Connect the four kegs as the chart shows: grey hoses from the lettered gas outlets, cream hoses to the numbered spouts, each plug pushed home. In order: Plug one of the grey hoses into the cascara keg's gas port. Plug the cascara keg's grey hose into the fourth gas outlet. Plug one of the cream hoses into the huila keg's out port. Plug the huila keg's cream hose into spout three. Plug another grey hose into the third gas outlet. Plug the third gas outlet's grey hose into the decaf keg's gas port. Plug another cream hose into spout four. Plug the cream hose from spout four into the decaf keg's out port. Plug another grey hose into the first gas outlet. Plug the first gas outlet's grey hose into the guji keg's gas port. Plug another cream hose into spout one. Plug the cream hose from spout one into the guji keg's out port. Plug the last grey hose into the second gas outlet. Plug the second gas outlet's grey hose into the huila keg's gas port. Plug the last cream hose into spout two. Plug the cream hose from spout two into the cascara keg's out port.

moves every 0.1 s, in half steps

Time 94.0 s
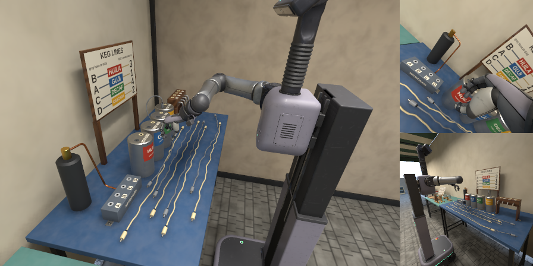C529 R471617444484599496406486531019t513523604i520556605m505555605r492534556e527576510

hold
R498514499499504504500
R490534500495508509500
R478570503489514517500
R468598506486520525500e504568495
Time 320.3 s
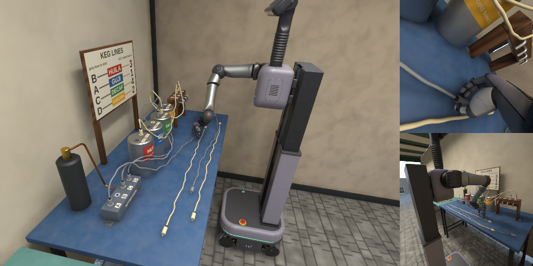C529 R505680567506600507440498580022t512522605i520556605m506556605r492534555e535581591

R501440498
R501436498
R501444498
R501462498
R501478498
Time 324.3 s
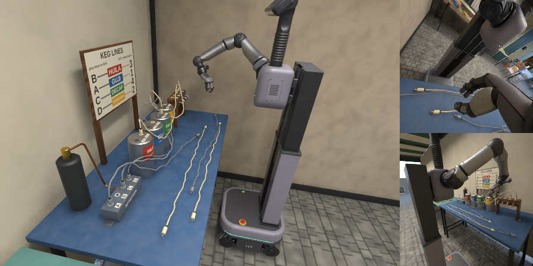C529 R522617607505600507565502424019t512524605i520555605m506555605r492534555e566538619

hold
hold
R501498498500500500500
hold
B500501501
B498505510
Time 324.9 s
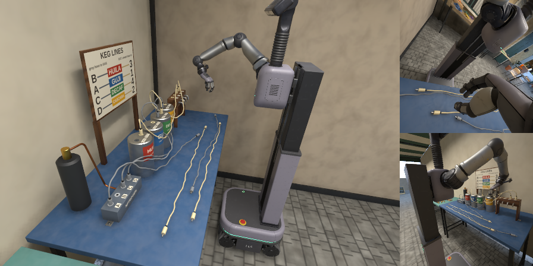C529 R522617607505600507567502426019t512524605i520555605m506555605r492534555e566538619

B494511527
B489519545
B485525558
B484527563
B485525560
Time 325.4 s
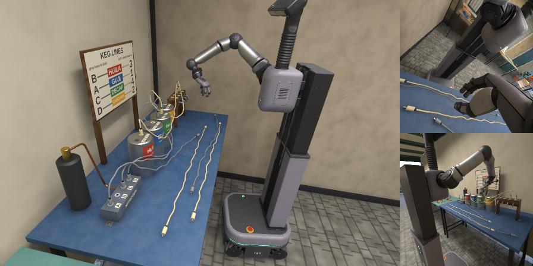C529 R514616577504600508579502439019t512524605i520555605m506555605r492534555e556538600

B488521550
B492514534
hold
hold
hold
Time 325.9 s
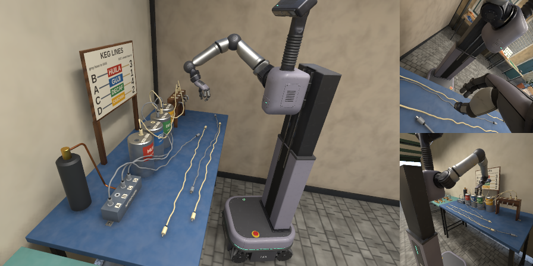C529 R512617564503600508584502445019t512524605i520555605m506555605r492534555e551538587

hold
hold
R502500494
R500512497
R496532499
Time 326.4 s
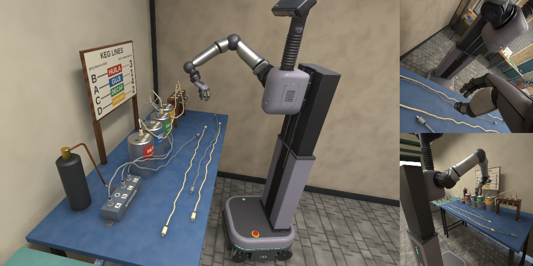C529 R512618564503600508584502445019t512524605i520555605m506555605r492534555e551538587

R491562498
R487592497
R485618496500502500500
R482634497
R481642498
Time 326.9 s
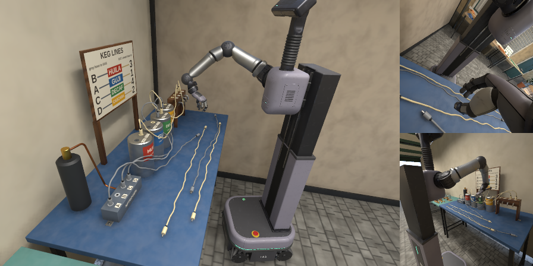C529 R509637564504600508583501445019t512524605i520555605m506555605r492534555e544547585

R481644498
R482640497
R484630495500502503500
R488606496
R491578498
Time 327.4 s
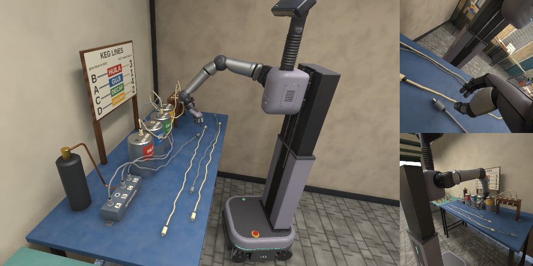C529 R505662564504600508583502444019t512524605i520555605m506555605r492534555e535566580

R496546499
hold
hold
hold
hold
R501510498
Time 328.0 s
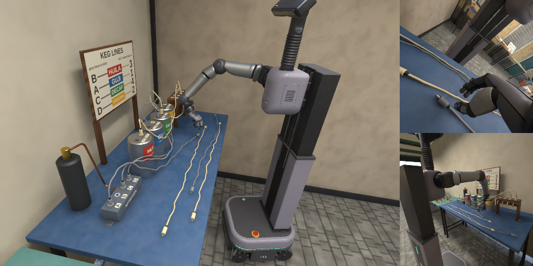C529 R505666564503600508583502444019t512524605i520555605m506555605r492534555e534571579

R503526500501498498500
R502548501501496498500
R503562502500494500500
R503566502500494500500
R503558502
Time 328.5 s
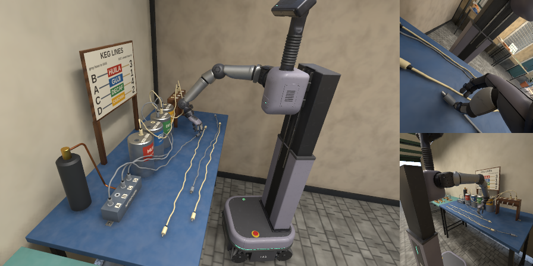C529 R505675565504600508584502446019t512524605i520555605m506555605r492534555e533579576

R502546501
R503534500
R501526498
R501518498
hold
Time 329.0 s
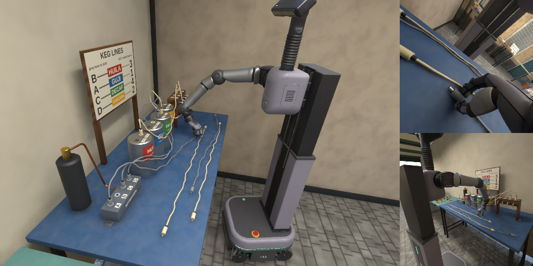C529 R505682565504600508584501447019t512524605i520555605m506555605r492534555e533586574

hold
hold
hold
R500502500t500500499
R500498500t500505499i500495500m500497501
R500496500
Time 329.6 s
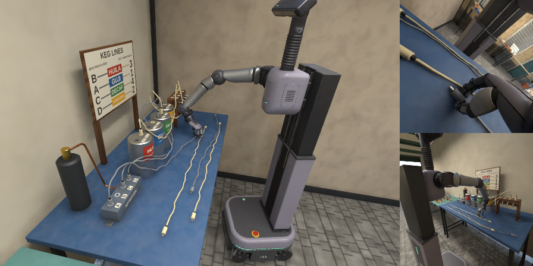C529 R505682565503600508585501447016t513526604i520553606m506554605r492534555e533586574

Rt500504500i500494500m500496501
Rt500498500i499499499m500495500
R501498498m500495500
Rm500495500
Rm500495500
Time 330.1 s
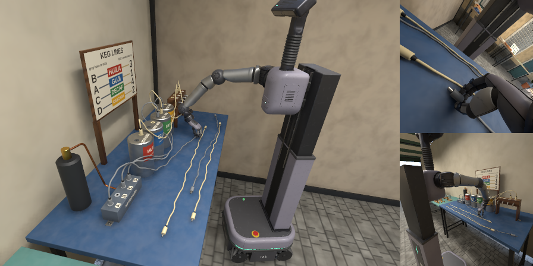C529 R505682565503600508584502446013t512524604i519551605m506547606r492534555e533586574

Rt500502500m500499500
Rt501508498i500498499m499498498r500500499
Rt501514496i500495499m499496497r500500497
Rt501516495i499494498m499493496
hold
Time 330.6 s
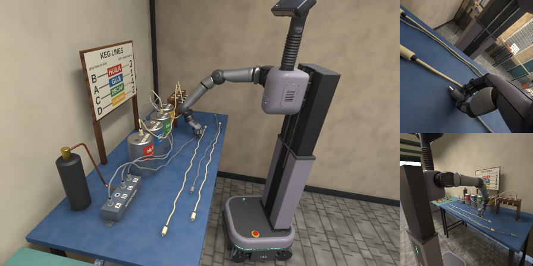C529 R505682565503600509584502446010t513527604i520551605m505547605r492534553e533586574

Rr500500498
Rr500500498
Rr500500498
Rr500500498
hold
Rr500501498
R501492498
R501486498
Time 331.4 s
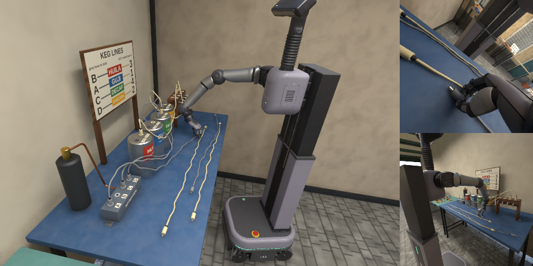C529 R505682565503600508584502446010t513527604i519551605m505547605r492535548e533585574

R500472493498500503500r500501499
R500456487495502506500
R496436472489504511500
R494420455481508518500
R490406437473512525500
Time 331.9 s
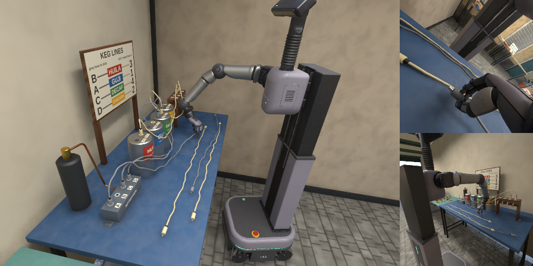C529 R504673562498600504583504445010t513527604i519551605m505547605r492536548e534576578

R489396426468514528500
R488390417466516532500
R487388415463516532500
R489388413464516533500
R487390412463516535500
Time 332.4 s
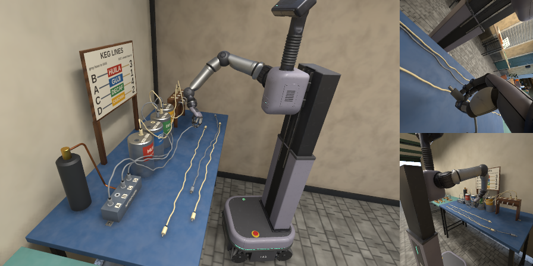C529 R500653546477596484576508436010t513527604i519551605m505547605r492536548e541560588

R485392415468518536500
R480396414472524539500
R476400416479530544500
R471402417483536548500
R467404419488542551500
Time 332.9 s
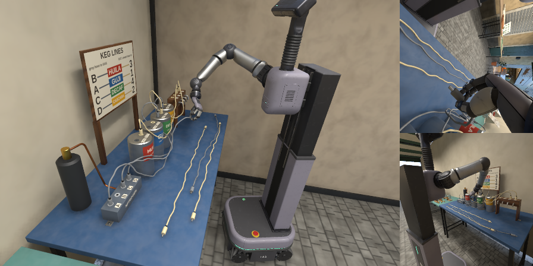C529 R495633530449582475561515422010t513527604i519551604m505547605r492536548e549551594

R465406420491544551500
R464408419493546552500
R464410419493546552500
R462410418491546554500
R461410420493546555500e505412372
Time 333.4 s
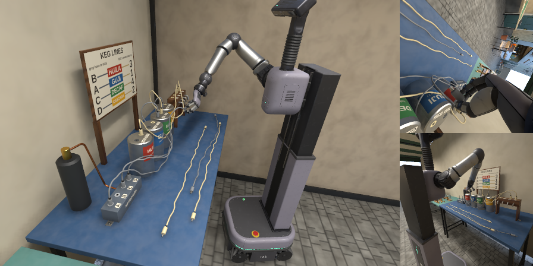C529 R486615515419559493528527408010t512527604i519551604m505547605r492536548e551534583

R459410418493546555500e510422356
R459410418494548554500e514436344
R459412418494548554500
R455414420493546552500
R448428433488542549500
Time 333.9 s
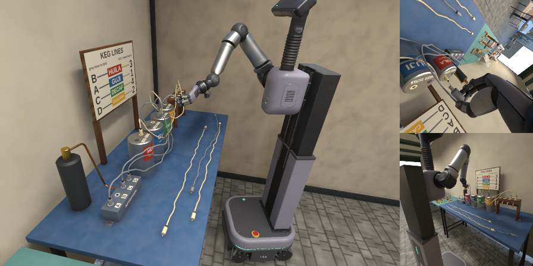C529 R477597501406528519489527404010t512527604i519551604m505547605r492536548e552522553

R435446447479538544500
R418474469468530536500
R400496492458524528500
R391514507453518525500e421590507
R387524516451514521500
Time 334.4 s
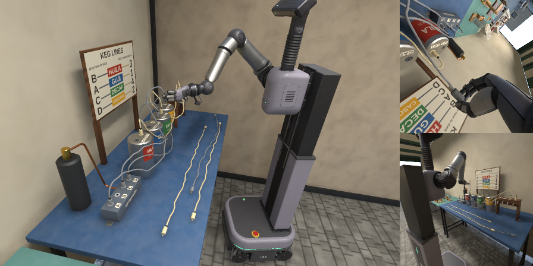C529 R461591496407511535465502407010t512527604i519551604m505547605r492536547e545531542

R395532515461512511500
R407536512473508499500
R431540505493502482500
R451540498509498472500
R469534494517494468500
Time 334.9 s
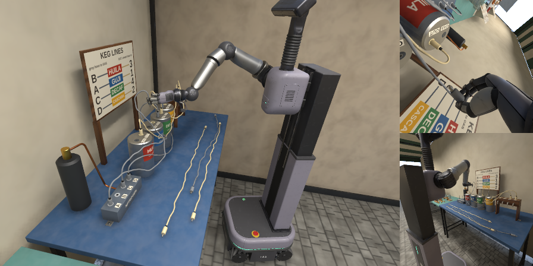C529 R443598499410519538459489409010t512527604i519551604m505547605r492536547e536544542

R480524493516494472500
R492516494
R498506496
hold
R501498498501500498500
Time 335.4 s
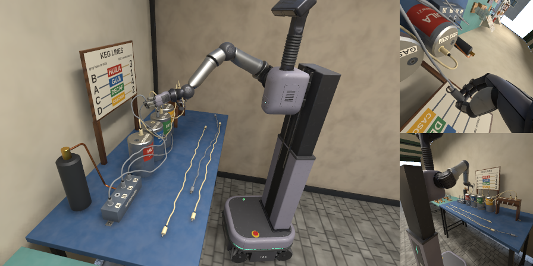C529 R441602498411527538461500408010t512527604i519551604m505547605r492536547e536544540

hold
hold
hold
R504524501502500507500
R506550502503500515500
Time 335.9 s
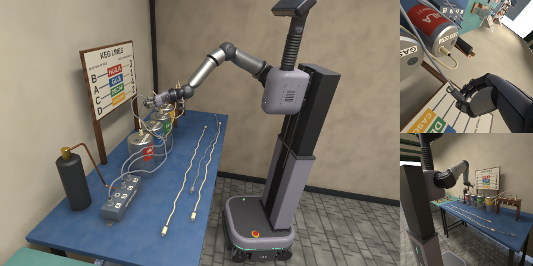C529 R441603498411527538461500408010t512527604i519551604m505547605r492536547e536545540

R509582502507500523500e473572492
R509596502508502529500e471592485
R509600502508502532500
R509590502506502528500
R508568499505500519500
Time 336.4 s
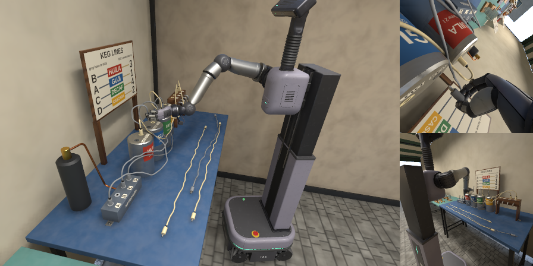C529 R441619499409510540460498408010t512527604i519551604m505547605r492536547e531560537

R507544498
R504526498
R503516500500500503500
R503514500
R503512500
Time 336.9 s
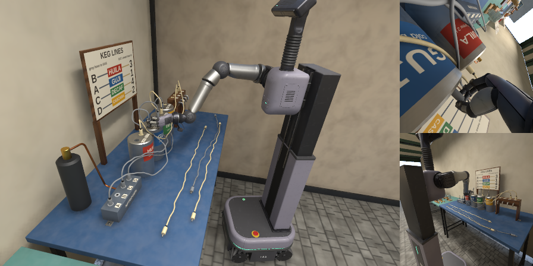C529 R442626499408505540460498408010t512527604i519551604m505547605r492536547e531567535

R503510500
R503510500
hold
hold
hold
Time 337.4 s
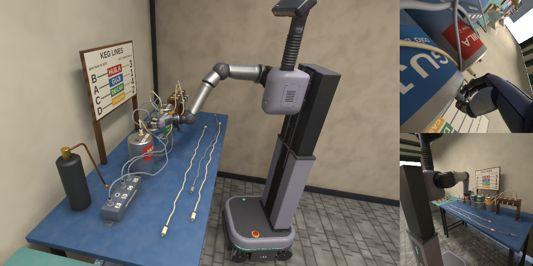C529 R442627499408504540460497408010t512527604i519551604m505547605r492536547e530568535

R500510500
R500514500
hold
R503512500
hold
